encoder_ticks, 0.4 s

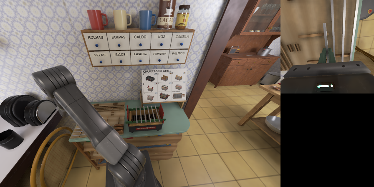R joints -43 55 82 0 43 -38, 497 314 41, 0 0 -100, -99 16 0, 7. Torso joints 494. Base. Camera -83 -17 749, 77 -18 -61, -23 -97 0
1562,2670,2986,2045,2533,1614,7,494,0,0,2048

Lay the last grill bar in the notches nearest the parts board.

1598,2552,3030,2045,2608,1709,0,494,0,0,2048
